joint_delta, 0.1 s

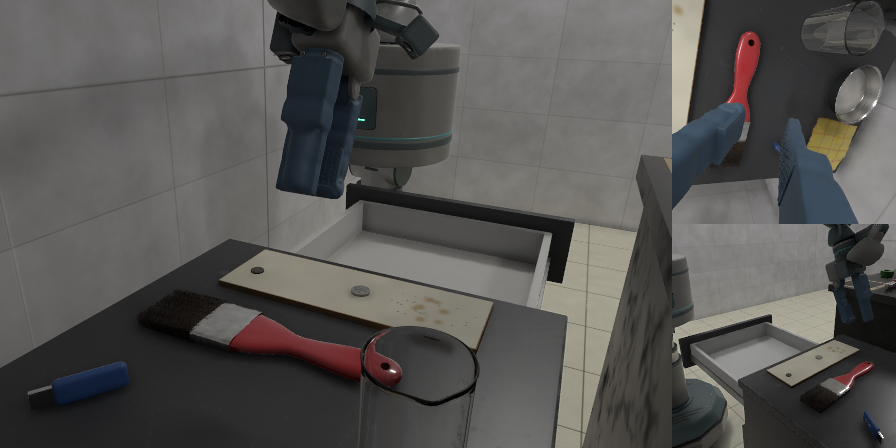R joints -29 78 29 -9 49 112, 812 406 176, 41 9 -91, 88 19 42, 37. Torso joints 157. Camera 1120 662 293, -76 -54 -36, -59 81 3

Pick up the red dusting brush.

R500496501501503499500 T480
